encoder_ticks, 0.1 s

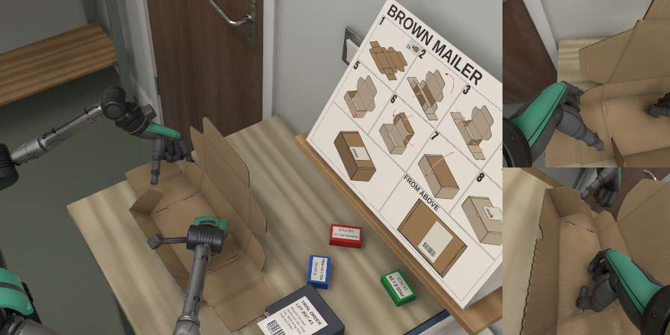R joints 74 44 -80 97 77 -47 -11, 527 -61 798, 2 1 -100, 49 87 2, 19, tips 17 23 106, 17 70 107, 6 44 74, -10 40 66, -22 39 60. L joints 35 24 -14 102 41 -84 47, 560 142 853, -13 -56 -82, -95 -17 26, 71, tips 15 13 123, 16 -103 125, 6 -43 74, -10 -40 66, -21 -39 60. Torso joints 211. Base. Camera 153 -888 2083, 34 57 -74, 85 -52 -1
2888,2547,1139,3153,2927,1513,1919,19,17,23,106,17,70,107,6,44,74,-10,40,66,-22,39,60,2442,2326,1883,3207,2519,1088,2585,71,15,13,123,16,-103,125,6,-43,74,-10,-40,66,-21,-39,60,211,0,0,2048

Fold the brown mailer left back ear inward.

2878,2542,1134,3137,2929,1522,1905,26,15,20,108,15,79,111,6,44,74,-10,40,66,-21,39,60,2395,2337,1915,3265,2588,1085,2552,71,16,13,123,16,-106,123,6,-44,75,-10,-40,66,-21,-39,59,211,0,0,2048
